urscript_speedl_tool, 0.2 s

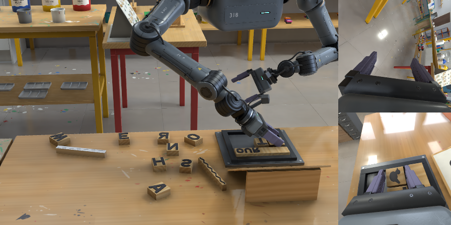R 348 717 1385, 79 62 4, 5 0 -100, 55. L 286 718 1811, -87 49 8, -33 -70 63, 94. Base. Camera 760, 0 41 91, 100 1 0

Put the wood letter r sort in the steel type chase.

speedl(in_tool([0.085, 0.003, -0.079, -0.07, -0.06, 0.06]), a=5) # right
rq_move(105) # right
speedl(in_tool([0.000, 0.000, 0.000, 0.00, 0.00, 0.00]), a=5) # left
rq_move(0) # left
set_base([0.000, 0.000, 0.00])
